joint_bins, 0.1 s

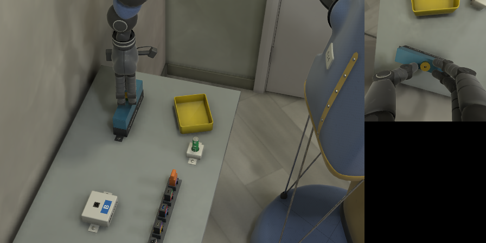R joints 117 32 -111 114 -75 18 84, 696 -109 899, 0 0 -100, 6 100 0, 34, tips 0 -29 176, 15 27 178, -15 28 178. Torso joints 528. Camera 674 1102 2117, -7 -66 -74, -100 9 2

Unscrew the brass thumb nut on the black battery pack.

127 128 129 128 127 128 165 56 128 128 128 128 128 128 128 128 128 128
